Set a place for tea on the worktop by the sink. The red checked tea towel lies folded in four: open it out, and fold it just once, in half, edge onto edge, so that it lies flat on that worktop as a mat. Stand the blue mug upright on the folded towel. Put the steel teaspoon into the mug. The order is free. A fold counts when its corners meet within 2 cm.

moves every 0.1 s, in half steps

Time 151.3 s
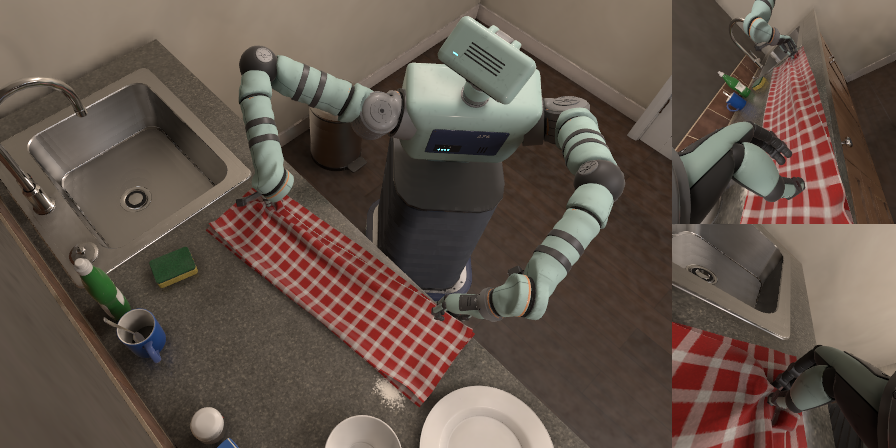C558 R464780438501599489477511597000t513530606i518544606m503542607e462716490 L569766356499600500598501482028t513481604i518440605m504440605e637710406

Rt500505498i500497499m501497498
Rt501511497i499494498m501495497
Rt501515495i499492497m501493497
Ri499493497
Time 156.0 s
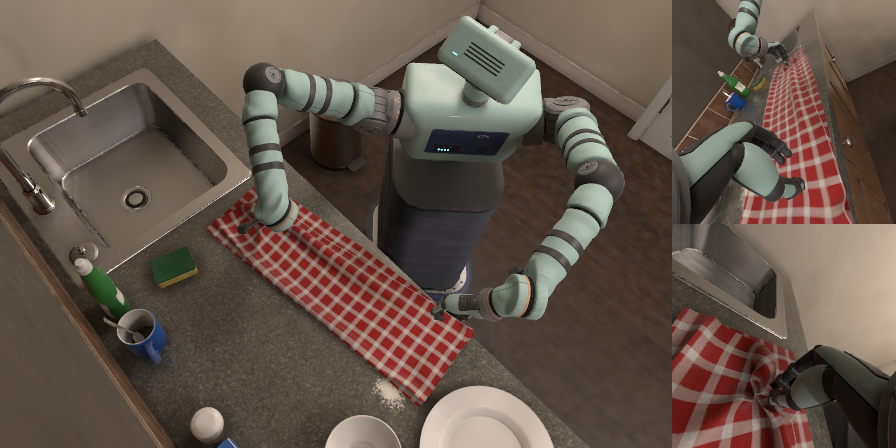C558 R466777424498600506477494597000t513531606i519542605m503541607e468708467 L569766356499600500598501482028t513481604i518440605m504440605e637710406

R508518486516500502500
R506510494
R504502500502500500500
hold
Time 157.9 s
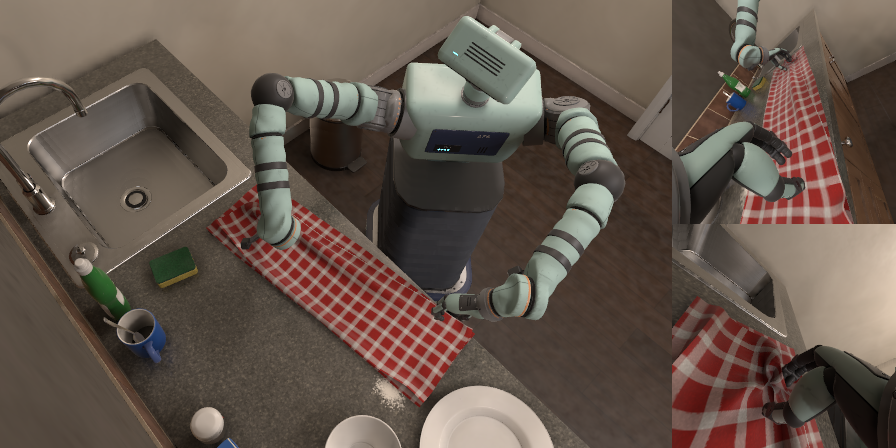C558 R467780422498599514477486596033t513517604i517561605m503564605e472707459 L569766356499600500598501482028t513481604i518440605m504440605e637710406

Rm500498500
Rm500497501
R502492506
R502486508
R502474506
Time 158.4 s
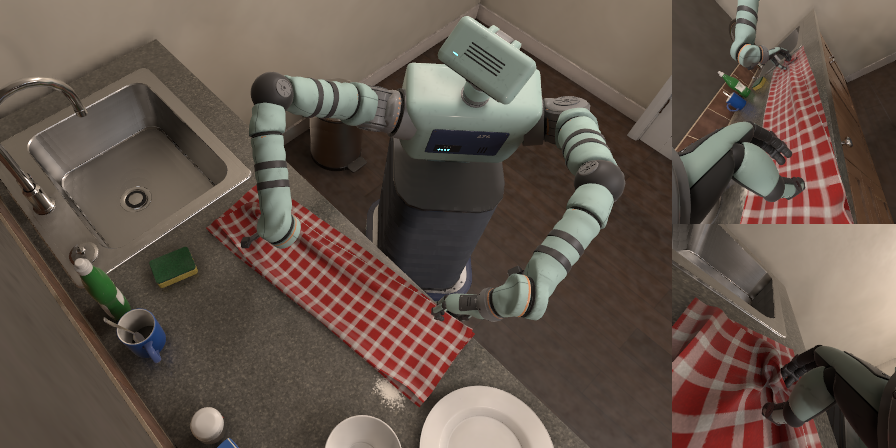C558 R467779423498599514477486596032t513517604i517561605m503561605e472706460 L569766356499600500598501482028t513481604i518440605m504440605e637710406

R500462508498500500500
R498452516492498500500
R495450524488500500500
R493454532482500499500
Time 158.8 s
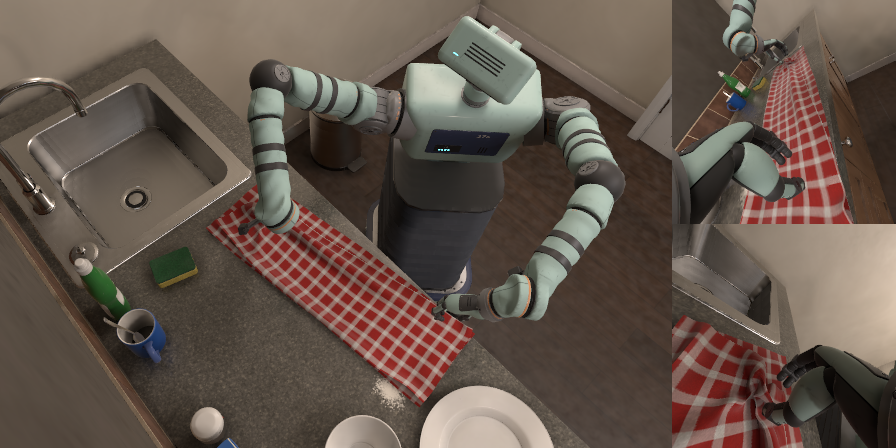C558 R466770425498600508477492597032t513517604i517561605m503561605e470704468 L569766356499600500598501482028t513481604i518440605m504440605e637710406

R495462532480500497500e488496562
R497470528484500496500e503484548
R499476522490500498500e507486532
R500486512
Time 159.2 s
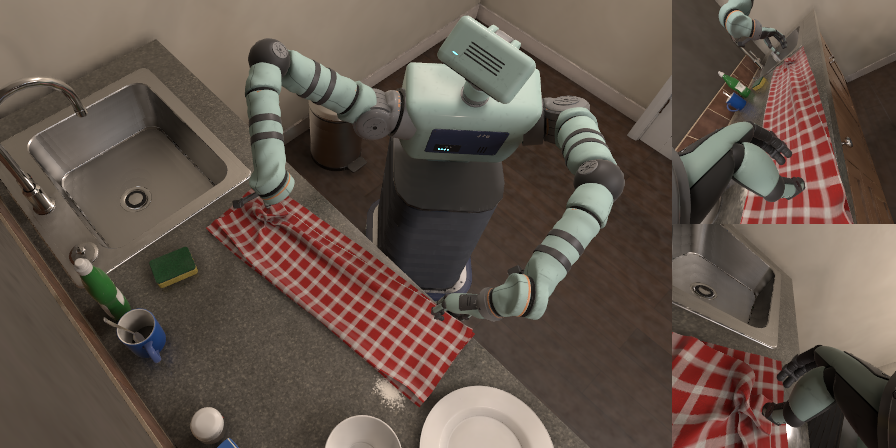C558 R465764430501600495477505597032t513517604i517561605m503561605e470701480 L569766356499600500598501482028t513481604i518440605m504440605e637710406

hold
hold
hold
hold
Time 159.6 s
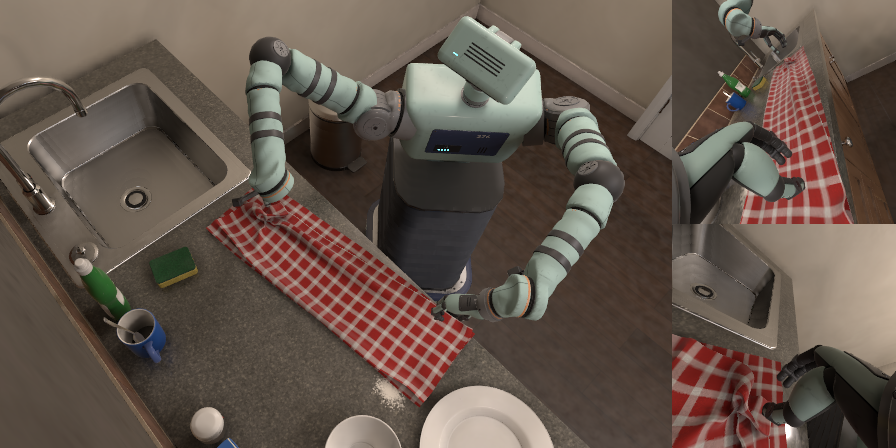C558 R465764430501600495477505597032t513517604i517561605m503561605e470701480 L569766356499600500598501482028t513481604i518440605m504440605e637710406

hold
R504496506
hold
R502496506
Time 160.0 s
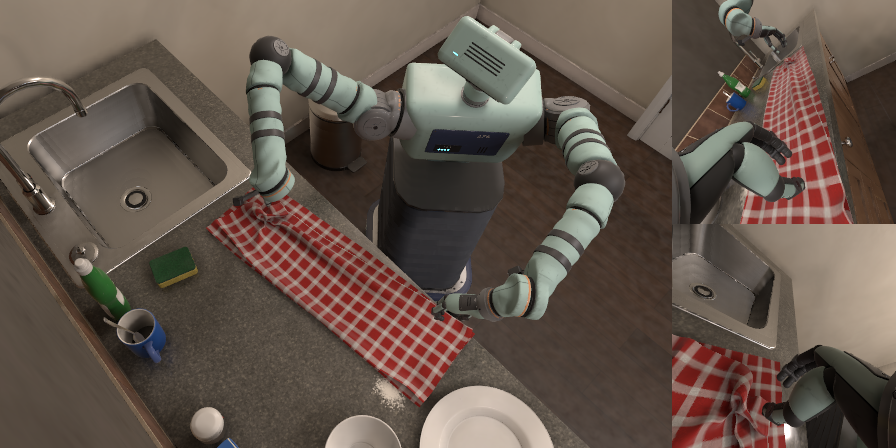C558 R465763430501600495477505597032t513517604i517561605m503561605e470701481 L569766356499600500598501482028t513481604i518440605m504440605e637710406

hold
hold
R506502504498500498500t500502500i500499500m500498500 L494502498500492500500
R512508506496498494500t500504500i500496500m500495500 L486506492500480500500
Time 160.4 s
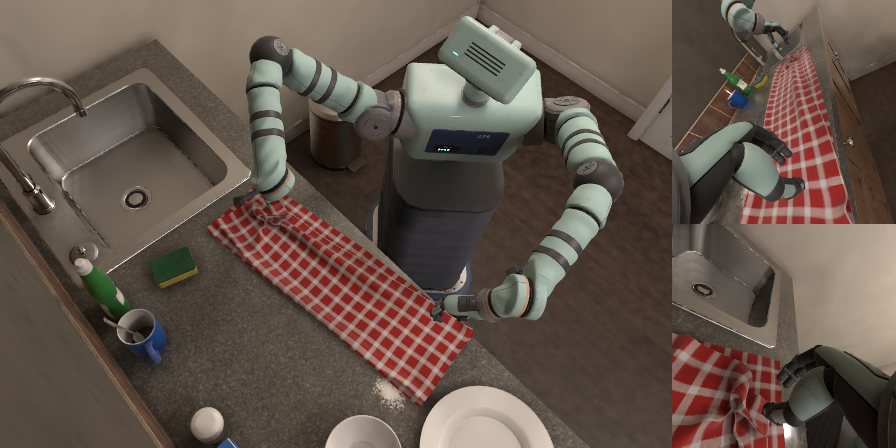C558 R466764431502600494476506597030t513518604i517561605m503561605e470701481 L568767355499600500599501487028t512481604i518440605m504440605e636710406

R516514506496496492500t500504500 L482510491500472500500
R518516507496496490500t500504500i500496500m500495500 L478512489498468500500
R518516507496498490500t500504500i500496500 L476512487498466500500
R520516507496498490500t500499500i500501500m500499500 L474512487500466500500
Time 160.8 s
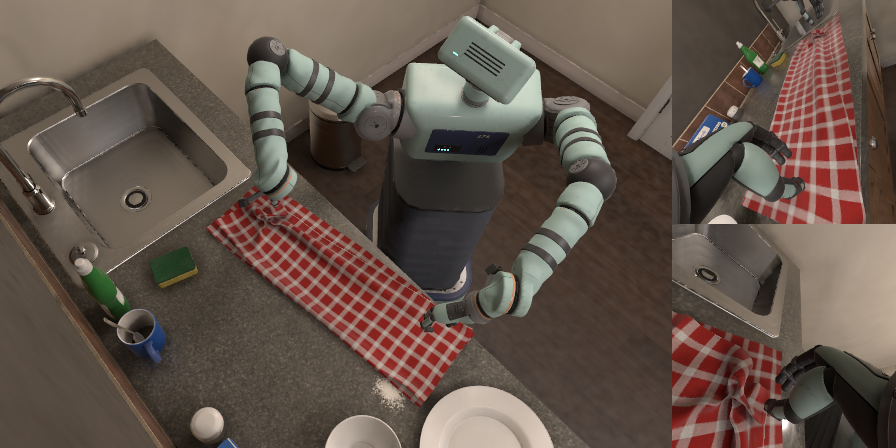C558 R470768431509599491475511596021t513522604i517556605m503555605e468703483 L563770352500600500599500511028t512481604i518440605m504440605e633709407

R518516507496496490500t501510498i500494499m500497499 L476514485500466500500
R518518507496496490500t500501500i500499500m500499500 L476514487498468502500
R516518506496498490500t501509498i500494499m500497499 L480516489498470500500
R514520506496498492500t502521492i500487495m500492497 L486520490500474500500
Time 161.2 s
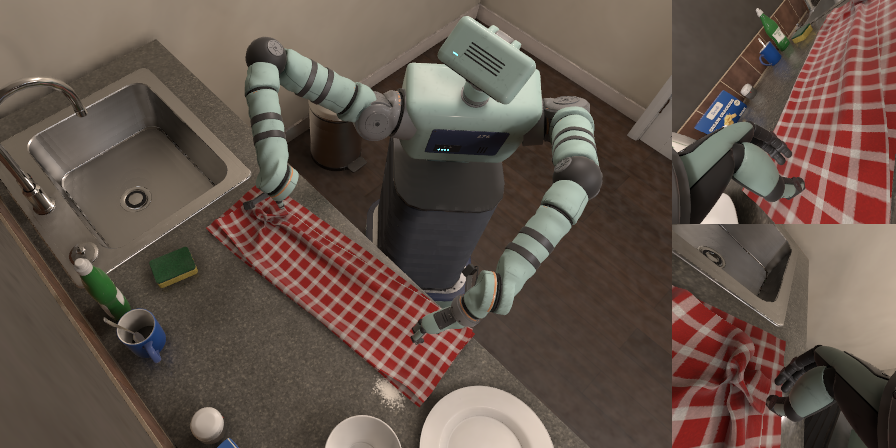C558 R473773432517598488473516595012t514528603i517552604m503553605e467705485 L557774348500600500594500535028t512481604i518440605m504440605e626710408

R510526506t500503500i500498500m500499500 L490526494500484500500
R508530504t499493502i500504502m500503501 L496532500
R504526502 L500528502
R502518502m500503501 L502520502
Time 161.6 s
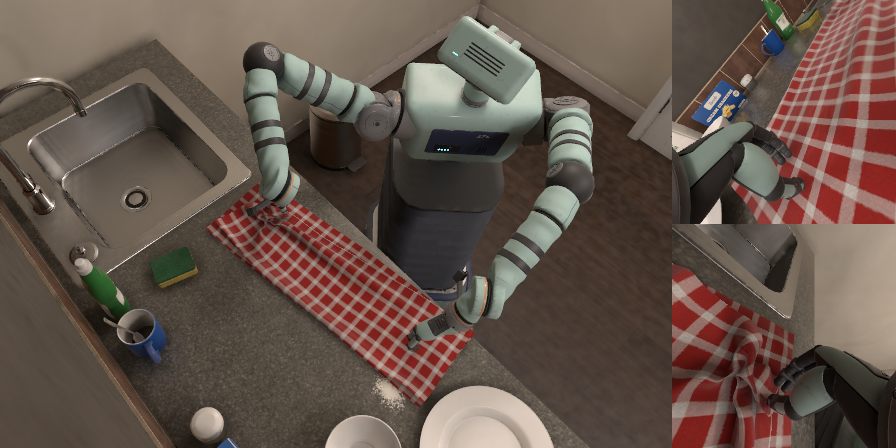C558 R474779432518598488473517595013t513528604i517553605m503553605e465707484 L556780348500600500592500539028t512481604i518440605m504440605e624713408

R502508504 L502510502
hold
hold
L502498504
Ri501502500
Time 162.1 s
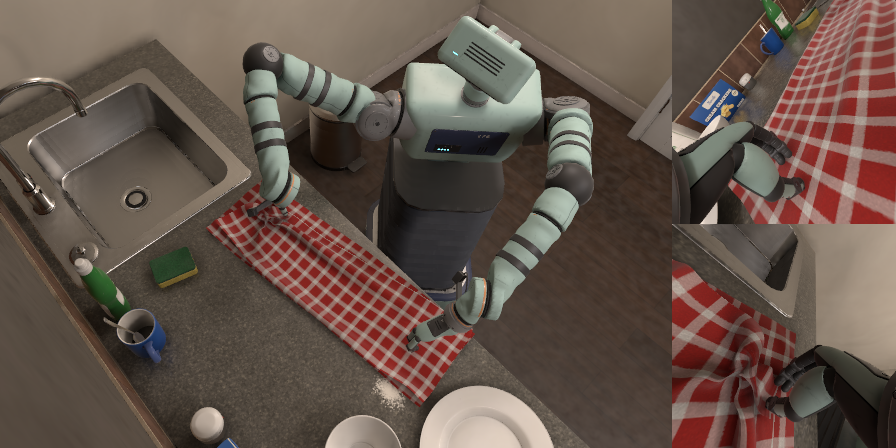C558 R474781432518598487473517595017t513525604i518554605m503554605e465708483 L556782348500600500592500539028t512481604i518440605m504440605e624714407

hold
Lt501500500
Li500499500
R500498500 Lt501501500
Ri500501500
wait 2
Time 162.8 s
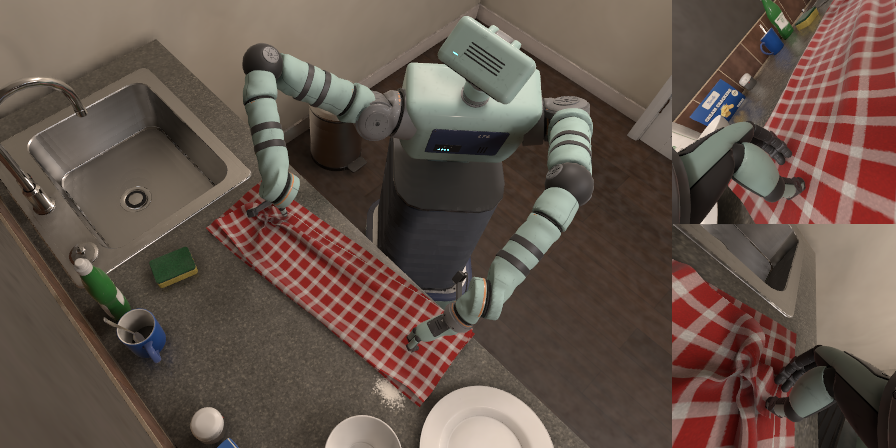C558 R474781432518598487473517595017t513524604i518554605m503554605e465708483 L556782348500600500592500539028t513481604i518440605m504440605e624714407

R502498502 L502498502498500502500
R502498498500500498500 L502500502
R502500496i499501500
R502502498
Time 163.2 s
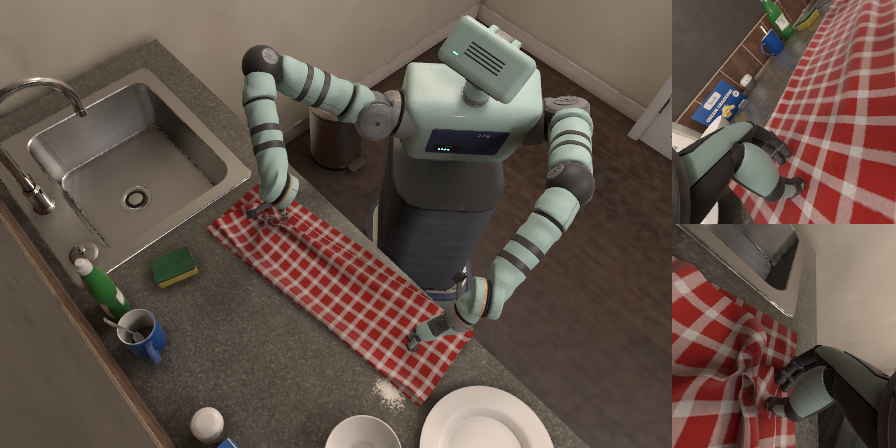C558 R474781431518598488474517595018t513524604i518555605m503554605e464709482 L556782348499600499592501539028t513481604i518440605m504440605e624714407

hold
Ri500500501
R500500504
R496500512 L498500500
R493502518 L496500498
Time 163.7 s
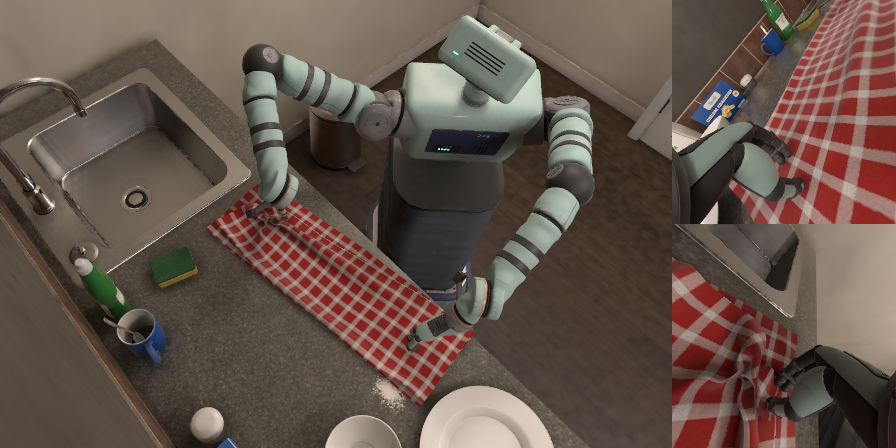C558 R474781432518598488473517595017t513524604i517553605m503554605e465708483 L556782348499600499592501539029t513481604i518440605m504440605e624715407

R489502522i501503501 L494500496t500500501
R489502524i501505501 L494500494
R489502526i501507502 L494500494
R489502524i501508502 L494500494t499498500
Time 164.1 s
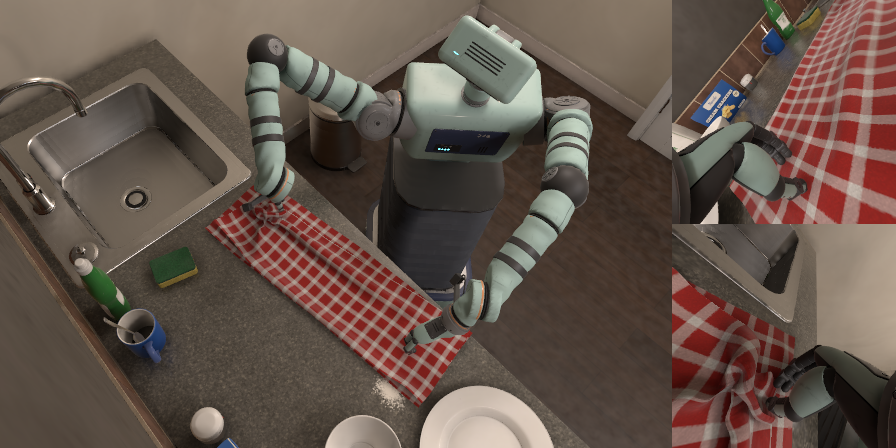C558 R471782437518597487473517595015t513524604i517549604m503554605e468704487 L554782346499600499592501539031t514484605i518440605m504440605e622717407

R489502524i501510502 L496500494
R489504524i501511502 L496500494t499497499
R491504524i501513503 L494500496t498497499
R493502520i501514503 L496500496
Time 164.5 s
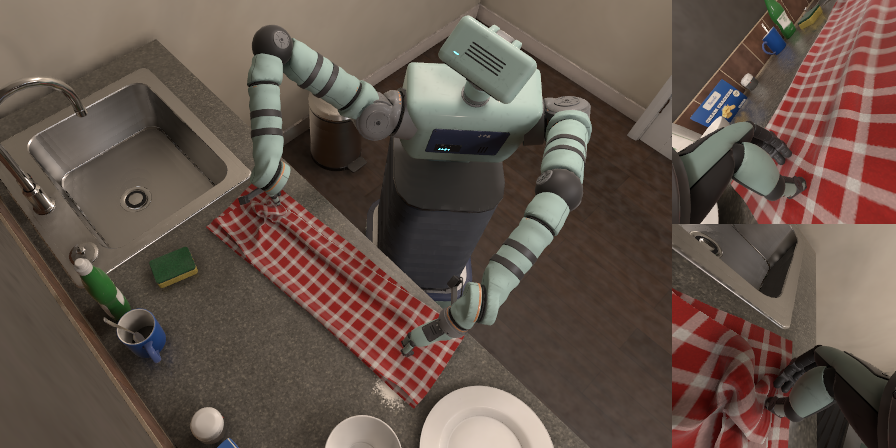C558 R469782442518597487473517595014t513524604i518548603m503553605e471701490 L553782345499600500592501539028t514481605i518440605m504440605e620719407

Ri501516504
Ri501516504m500502501 Li500501500
Ri501517503m500501500 Lt498500500
Ri501518503
Ri501518503
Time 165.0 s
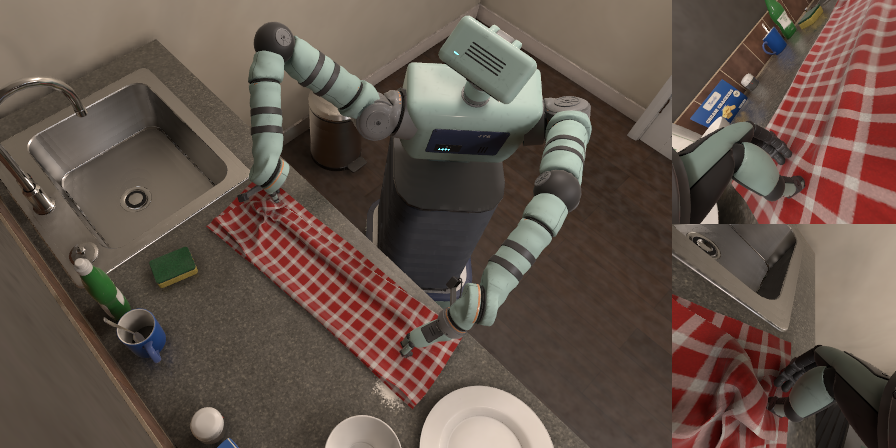C558 R468782443518598487473517595016t513524604i518550604m503554605e471700490 L552782344499600499592501539027t513480604i518440605m504440605e619720407

Ri501519503 Lt497501500
hold
R500504504500500498500i502520503
R496504506502498490500i502520503 L502500502500502500500t498502500
R494504508504498484500i502520503 L502502502
R490504516504498488500i502520502 L504502500
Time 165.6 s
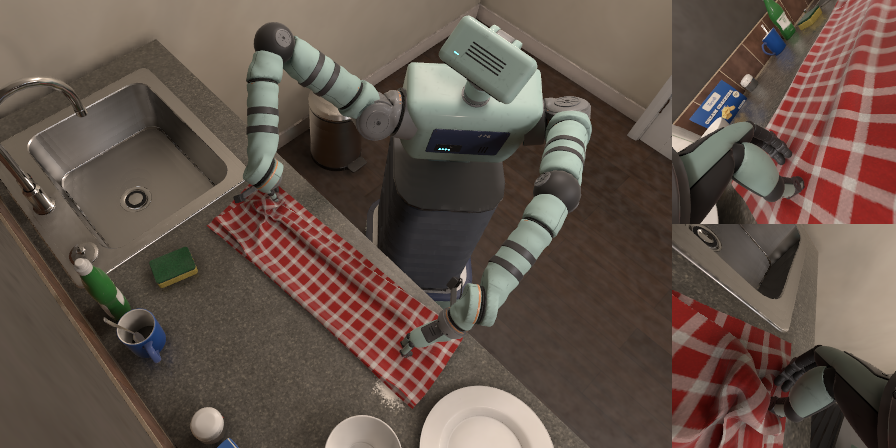C558 R467781443525596489474517595017t513524604i518553605m503554605e471700490 L552782344499600500592501538027t512480604i518440605m504440605e619720407

R487506524i502520502 L506502498e508514494
R485506528i502520502 L508502496t498503501e512516494
R485504528i502521502 L508500494e506518492
R483506529i502521502 L508502494
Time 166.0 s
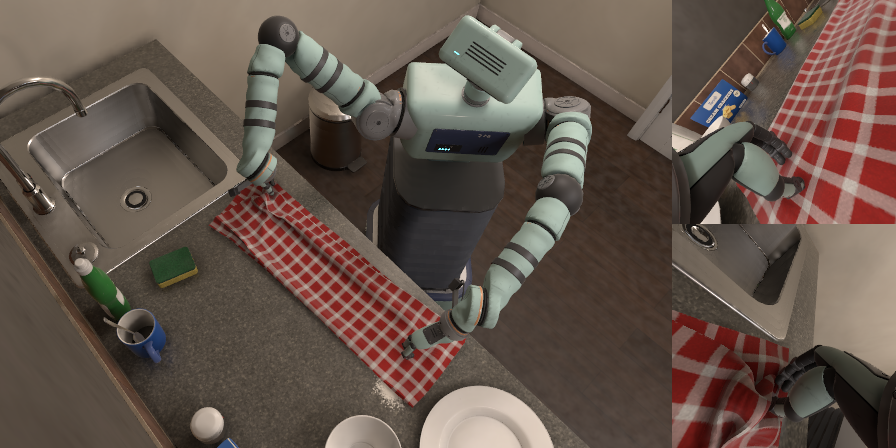C558 R464781449526596490473517595017t513524604i518553605m503554605e473698493 L553782343499600500592501538027t513480605i518440605m504440605e621722406

R483506529i502521502 L508502496
R485506526 L508502496t497504500
R487506524 L506502496
R491506518
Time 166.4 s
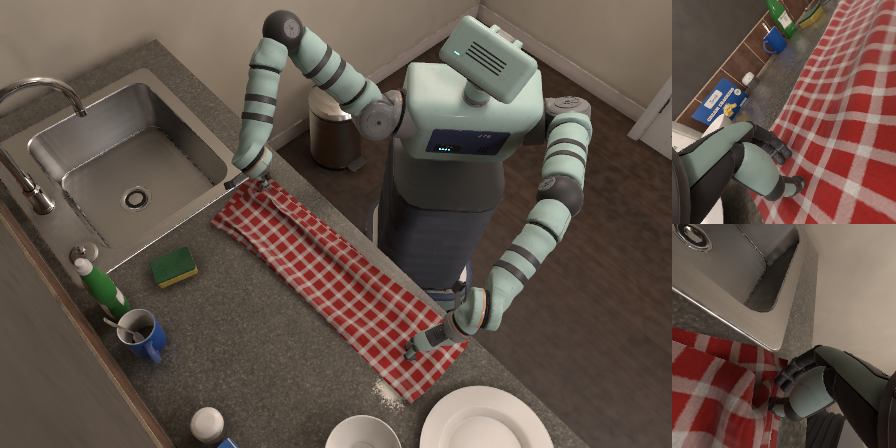C558 R461781453526596490473517595017t513524604i517553605m503554605e476696495 L554782342499600500592501538028t514481604i518440605m504440605e621723405

Ri503522502 L502502500t496504500
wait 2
Ri503523502
Li500499500
Lt496504500
Lt495504500
R498504504i503524502 L502500500m499499500
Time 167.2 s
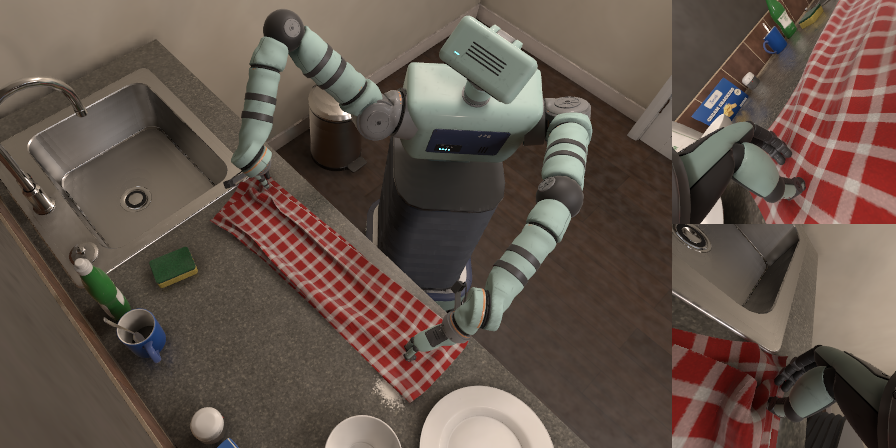C558 R461781454526596490473517595017t513524604i518553605m503554605e476696495 L554782342499600500592501538029t513482604i518440605m504440605e621723405

R498502504 L502498500
R498500504 L502496502t496503501
R498498504 L502492502t498502501i500501500
R500496504i503518500 L502488502t502492499i500505499m501503499
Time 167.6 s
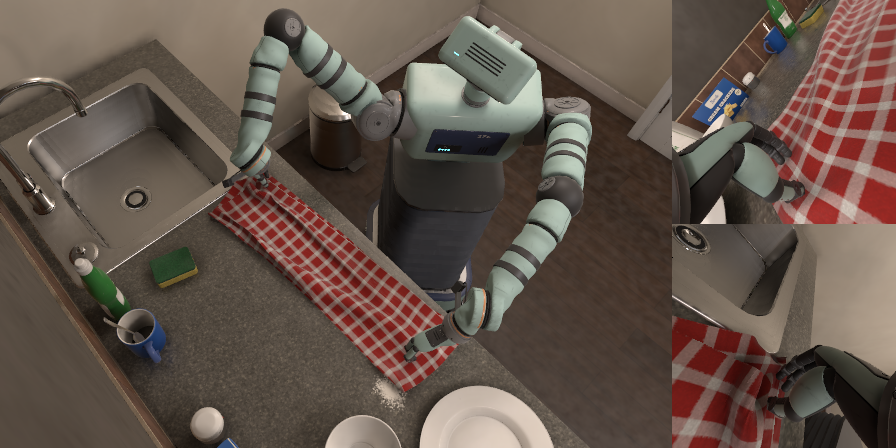C558 R461780454526596490473517595023t513524604i519566607m503554605e477695496 L554781342499600500592501538032t510484605i518440605m503439605e621723405

R502492504i502512500 L502484504t503497500i500501500m501501500
R502480502t500503499i501508499 L504474506i500499500
R502464500t502519494i498499500m500494498 L508462506
R502460494t504532485i497483499m500489496e500502506 L514460510500510502500
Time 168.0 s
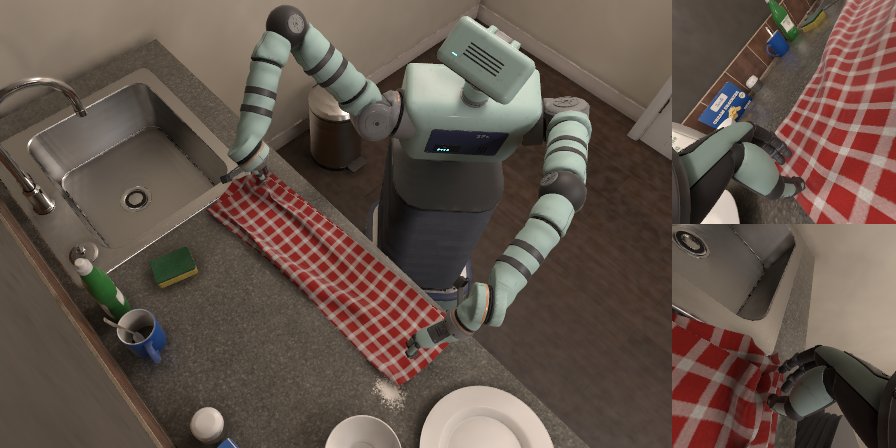C558 R460775453526596490473517595017t514533602i519574607m503552604e479693497 L555775342499600499593501537028t513481605i518440605m504441605e622719406

R502466490t505535480i497476497m501487494e488512504 L520466515500520502500
R502470484t503523485i499478496m501490496e488510496 L527472517500526500500
R499472482t497475511i500504500m500508504e486510492 L529474519500528500500
R500474484t496469514i500497500m499512505e486512492 L527476519500526500500
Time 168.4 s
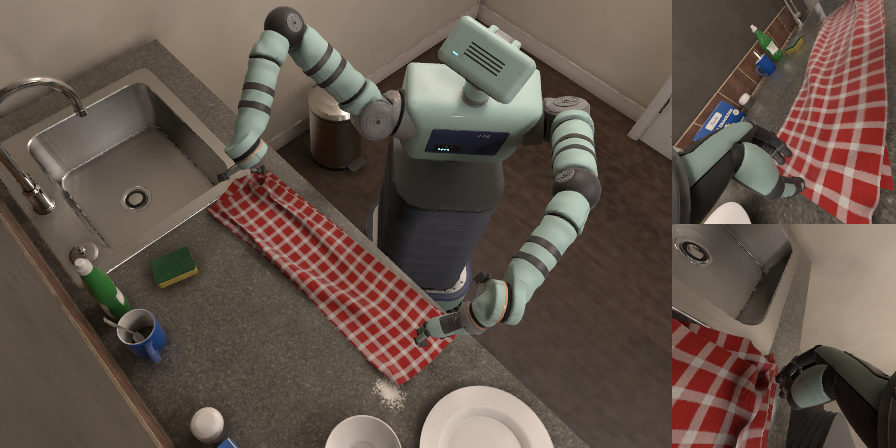C558 R460769450526596490473517595000t515547596i517559606m504546603e477695497 L560769346498600499598502518028t513481605i518440605m504441605e628716405

R500476486i500497500e488510492 L525478517500522500500
R500480490 L520482515500518500500
R502484492 L516484512500516500500
R502490496 L512490510
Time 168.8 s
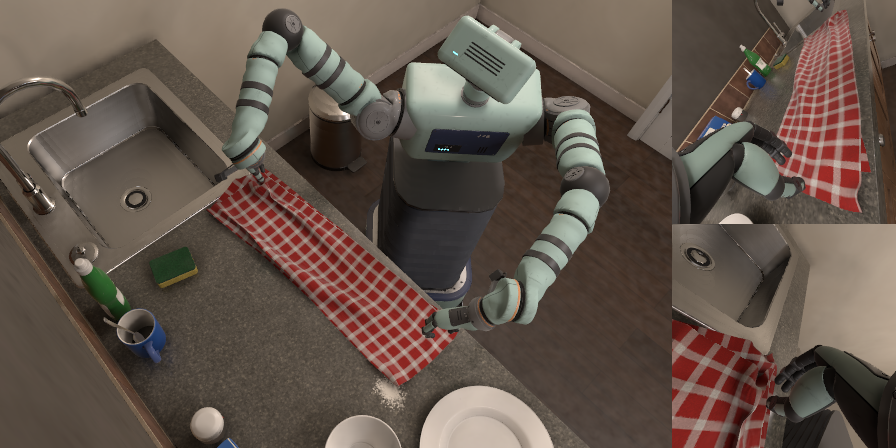C558 R460765447526596490473517595017t513525604i517555606m503554605e476696496 L563766348498600499600502505028t513481605i518440605m504441605e631714405

hold
hold
hold
R506502510500492500500 L508504516502492502500
R512508516500484500500 L517512531504484504500
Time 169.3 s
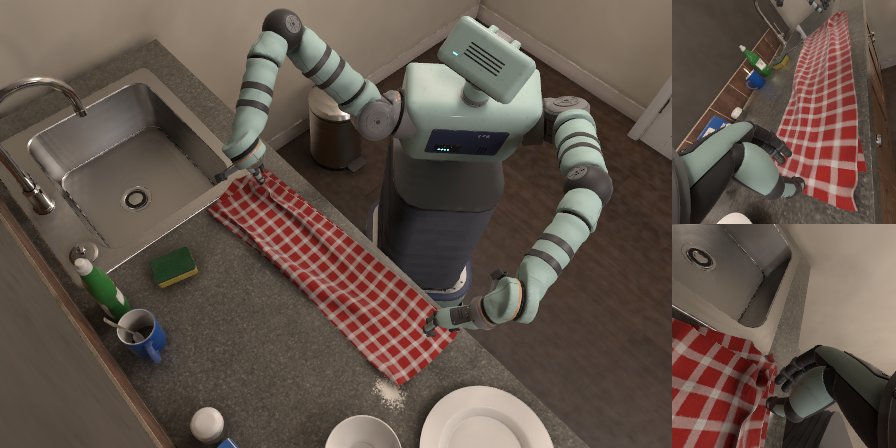C558 R460766447527596491471517594017t513525604i517555606m503554605e477696497 L564767349498600500600502507028t513481605i518440605m504441605e634712405

R519514523500478500500 L525514545506478508500
R519518527500474500500e501508520 L530518555508474510500
R519518527500470500500e497514524 L530520559508472510500
R519520525500470500500e499508522 L528522557508472508500
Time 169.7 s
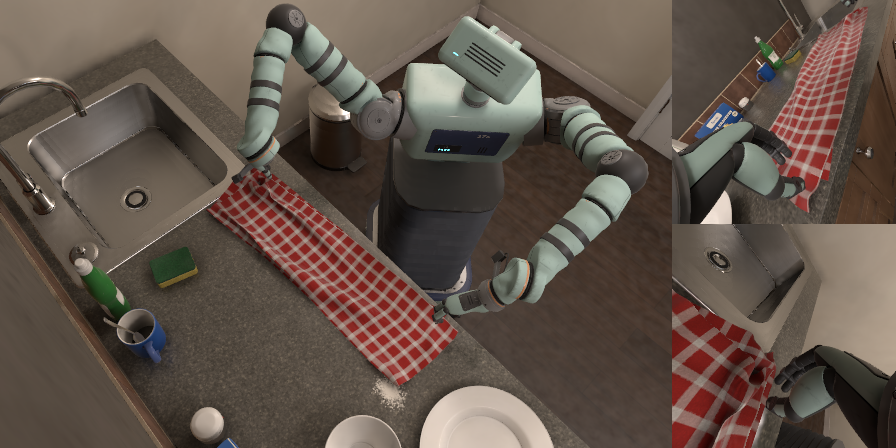C558 R463769452528596495456517588017t513525604i517555606m503554605e478696502 L569771359492600503597507524028t513481605i518440605m504440605e647703409

R515520522500474500500 L523522547508476508500
R511520518500478500500 L519524537508480506500
R506526510500488500500 L513524524504488504500
R502530502 L506524512
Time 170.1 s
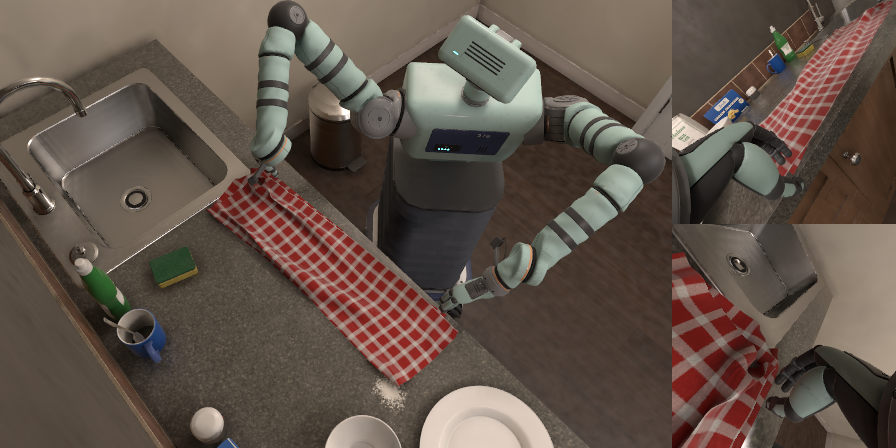C558 R466776456529596500440518578017t513525604i517555606m503554605e478697504 L573777368485599507590511541028t513481605i518440605m504440605e652699411

R498526500 L504522506
R498518500 L502514502
L502504502
R502498502
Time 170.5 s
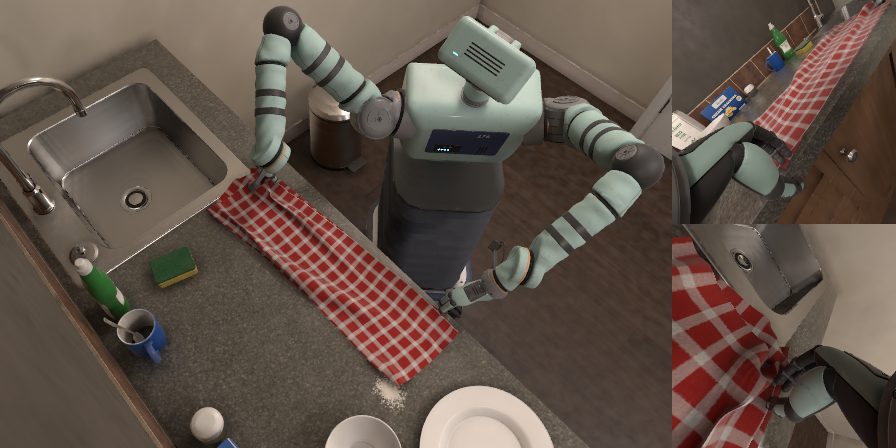C558 R465781456529596501440518578017t513525604i517555605m503554605e476698502 L574781369485599507590510541028t513481605i518440605m504440605e653701410

hold
hold
hold
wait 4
R500498500 L500502500
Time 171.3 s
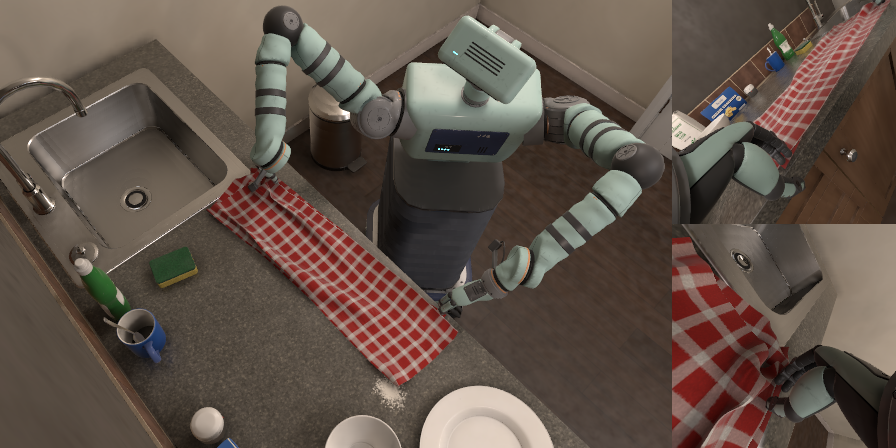C558 R465781456529596500440518578017t513525604i517555605m503554605e476698502 L574781369485599507590510541028t513481605i518440605m504440605e653701410

R498498500 L500506500
R498498500 L502508502
L502506502
R502500502 L502502502500500500500
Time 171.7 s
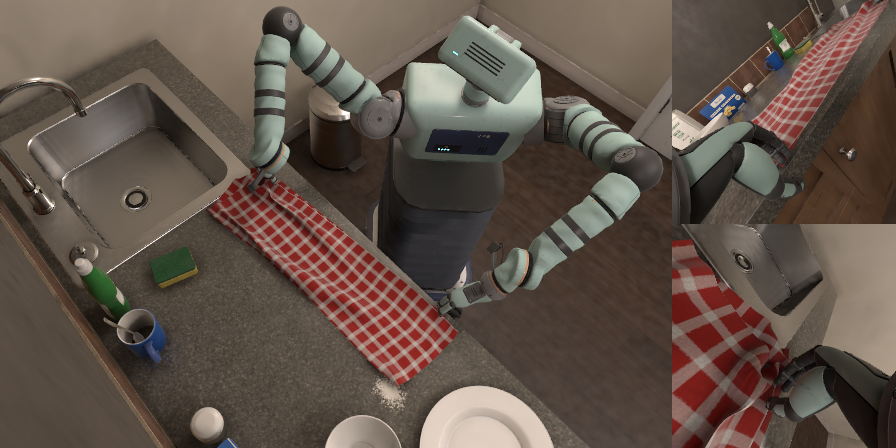C558 R465781456529596500440518578017t513525604i517554605m503554605e476699502 L573782368485599507590511541028t513481605i518440605m504441605e652703409

hold
Ri501500500
Lm499499501
hold
Ri500501500
L502502500
L508502494
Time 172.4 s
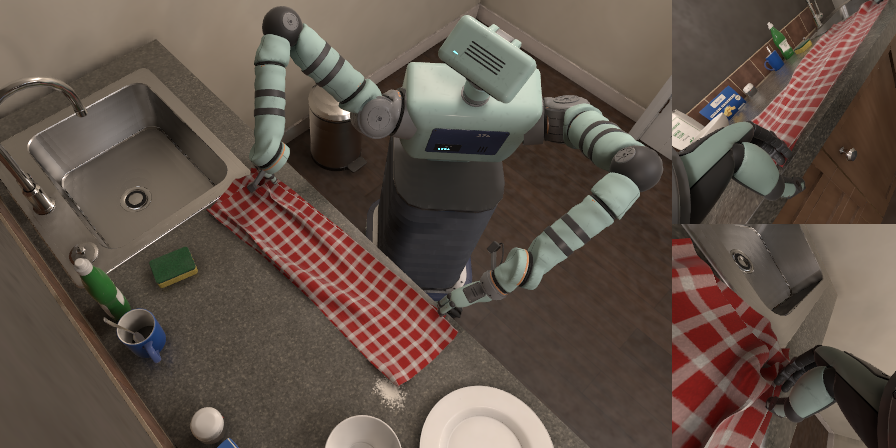C558 R465781456529596500440517578017t513525604i518553605m503554605e475699502 L573782368485599507590511541028t513481605i518440605m503440605e652703409

L516502488m500499501
Ri500502501 L520502483
L520502483
L519502481
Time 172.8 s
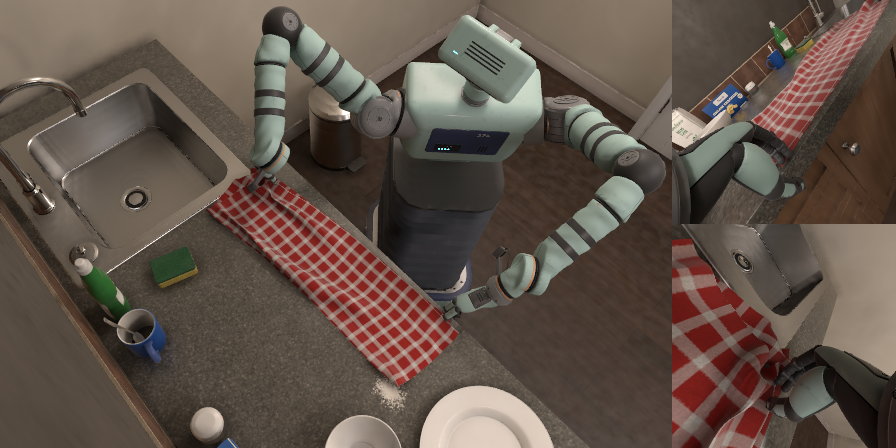C558 R465781456529596500440517578017t513525604i518553605m503554605e475699502 L577782365485599507591511541028t513481605i518440605m504440605e655705408

L520502483
L514502490
Ri501504501
hold
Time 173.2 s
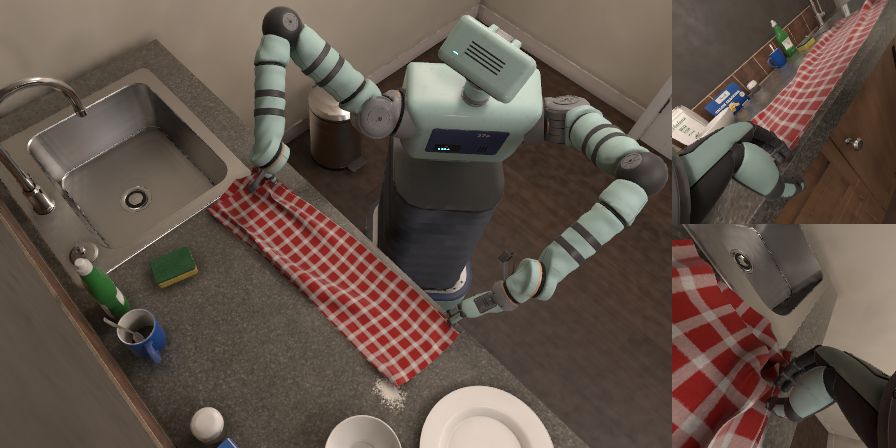C558 R465781456529596500440518578016t513525604i518552605m503554605e475699502 L579782363485599507591511541029t513481605i518440605m504439606e656706408

Lm499501501
Ri500505501
Lm499502501
Ri500506501 L506504498m499502500
L512504492
L520504483m499502500
L523504481
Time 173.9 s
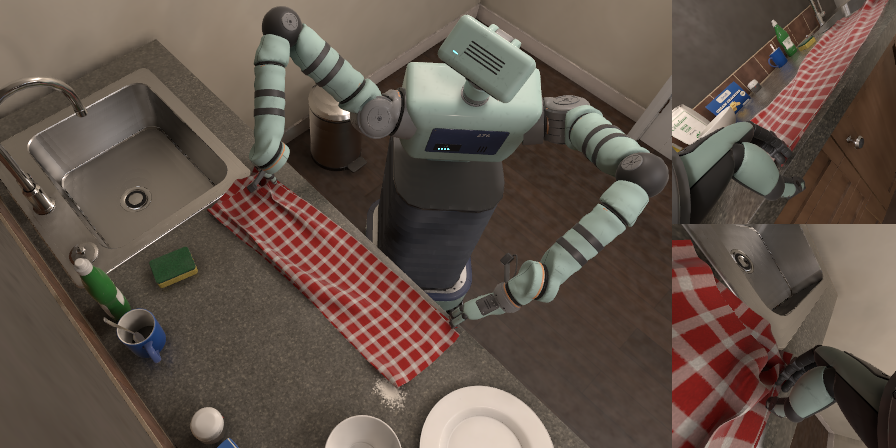C558 R465781456529596500440518578017t513525604i518553605m503554605e475699502 L580782361485599507591511541029t513481605i518440605m504439606e657707407

L523504481
Ri500506501 L521504481
L521504481m499503500
L519504481
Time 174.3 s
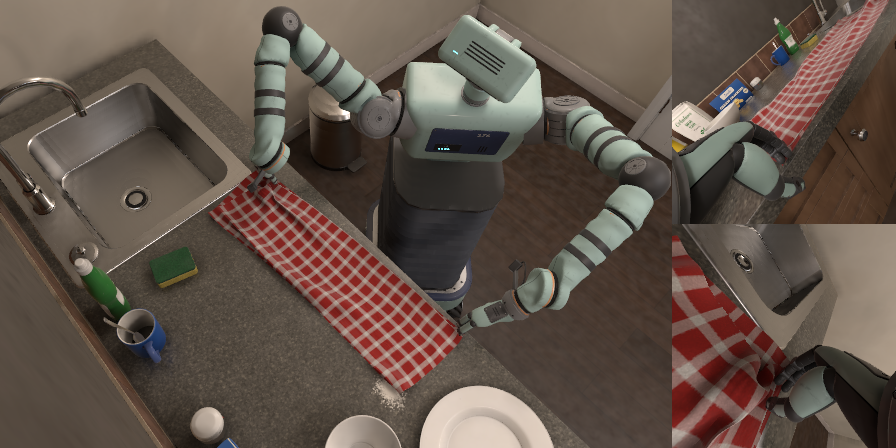C558 R465781456529596500440518578017t513525604i517554605m503554605e475699502 L584782357485599507591511541029t513481605i518440605m504439606e659709407

Ri501505501 L518504483
hold
hold
Lm498503500
L506504498
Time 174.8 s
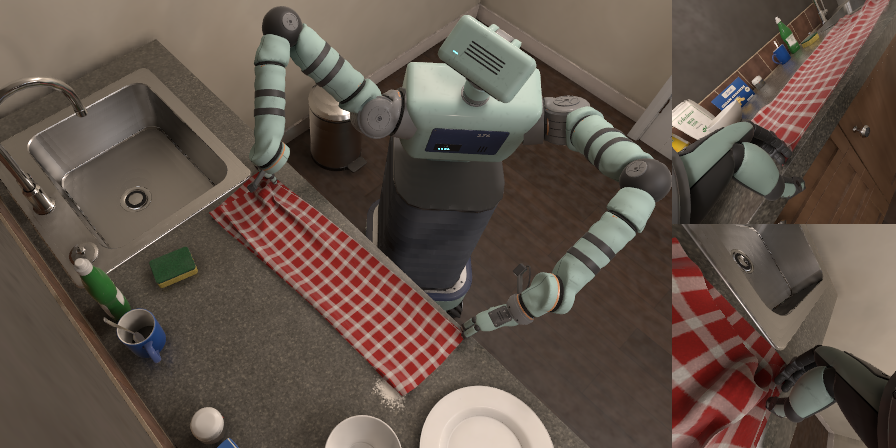C558 R465781456529596500440518578017t513525604i518554605m503554605e475699502 L585782355485599507591511541028t513481605i518440605m503440605e660710406

hold
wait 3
R502496500i500505502 Lm500502499
hold
R502498502
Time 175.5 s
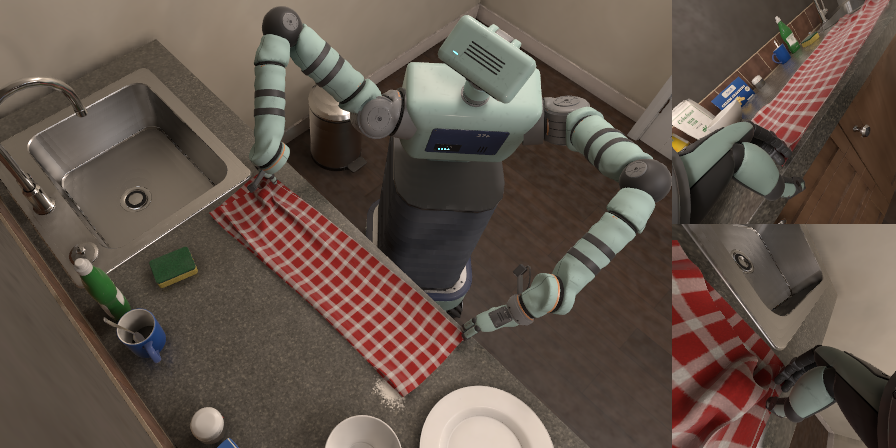C558 R465781455529596500440517578017t513525604i518555606m503554605e475699502 L585783355485599507591511541028t513481605i518440605m503440604e660710406

Lm500502500
Lm500502501
Rt500494500i501510500m500506500 L504502502
Rt500489500i501518499m500511500 L500502506
Rt500486500i501523498m500514500 L496502510
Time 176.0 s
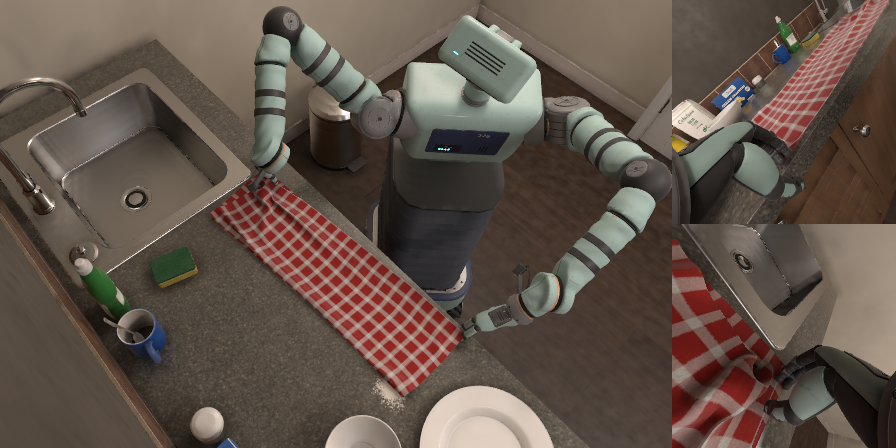C558 R465781455529596500440517578030t512518604i518561605m503561605e476699502 L585782355485599507590511541028t513481605i518440605m503441605e660709406

Ri500523498 L492502512m500501501
R500500502i500519498 L492502512
Ri500515498 L492502510m500499501
Ri501510499 L494500508m500498501
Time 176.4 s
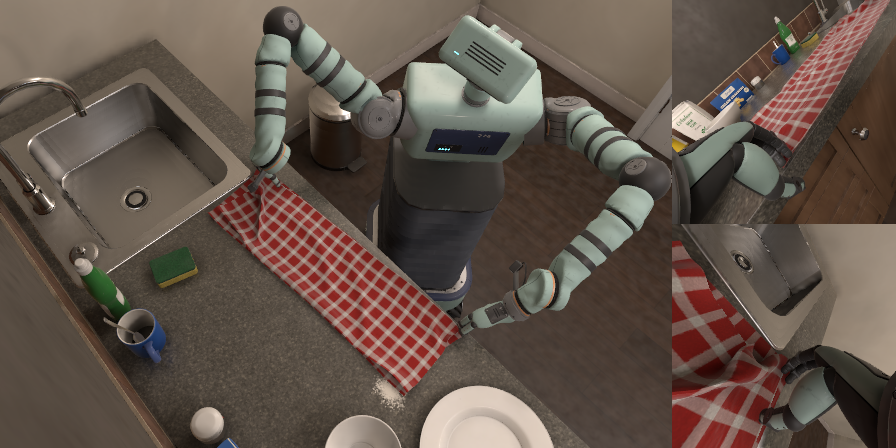C558 R465780455528596501440517578050t512510604i517576604m503569605e475699502 L584782357485599507590511541027t513481605i518440605m503443605e659708407

Ri501506500 L498496506m500497501
R500498502i501504501 L500490506m500496501
R500496504i501502501 L500482506
R502486504500502500500i501499501 L500474504m500499500
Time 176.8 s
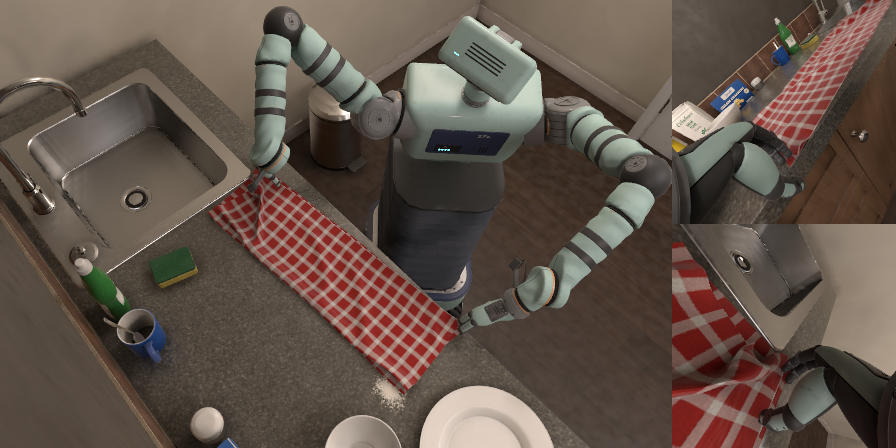C558 R465780455528596501440517578051t512510604i518578605m503569605e476698502 L583780358486599507590510541029t513481605i518440605m503439606e658707408

R504472504500510502500i501497501 L500470502
R502460504502518502500i500493501 L496466500
R498452500504524504500i500492500 L492462498
R496460498504530504500 L490468496500502498500
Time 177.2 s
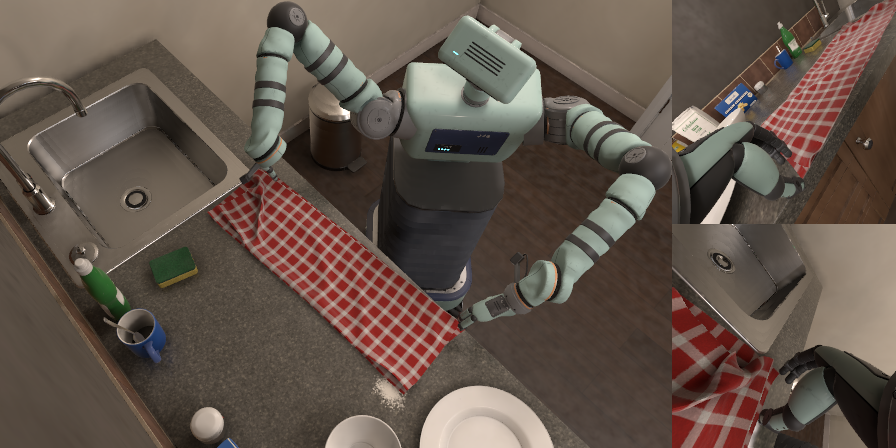C558 R464771455526597499453514587048t512510604i518571605m503569605e478696502 L582773357486599507591510541029t513481605i518440605m503440605e657703409

R496476498504534504500 L492480498498506498500
R496488498506536506500 L492488498498508498500
R496492498506536506500 L492490496498508496500
R498492498504534506500e486510486 L490490496496508496500
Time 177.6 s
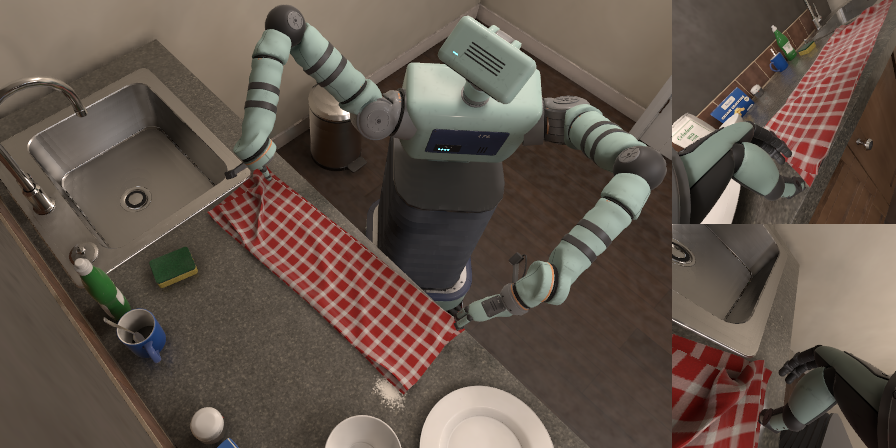C558 R463769454522597496474510596047t512510604i518569605m503569605e477696499 L580771356489599507593508536029t513481605i518440605m503440605e654703409

R496492500504534506500e486512488 L488492498498508498500
R496492500506536506500e486510486 L490492498498506498500
R496494498506536506500 L490492496496506498500
R494494496504534506500 L488492496498508496500
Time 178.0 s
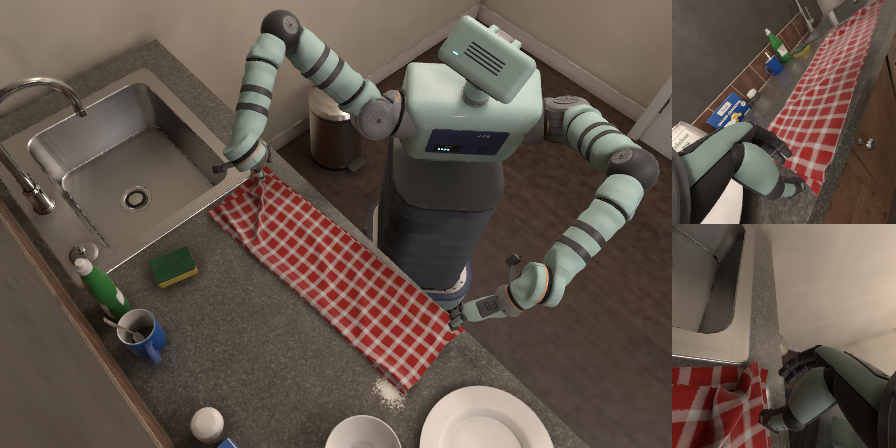C558 R461768454516599495505504600047t512510604i518569605m503569605e475697497 L576769355491599505595507530029t513481605i518440605m503440605e651703409

R494494496504534506500 L488492496498508496500
R494492496506536506500 L488492496498508498500
R494492498506536506500 L490492496498508498500
R496494498504534506500 L490492496496506496500
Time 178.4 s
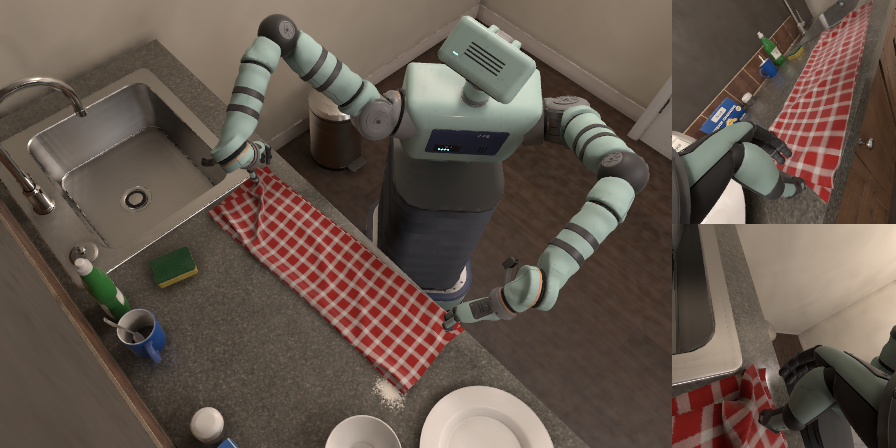C558 R459767452510599496531501595047t512510604i518569605m503569605e474698495 L573768353494600504597505524029t513481605i518440605m503440605e646705408

R496494496504534506500 L490492496496506496500
R494494496504536506500 L488492496498508498500
R494494496506536506500 L488492496498508498500
R494494496506532504500 L490492496498506498500
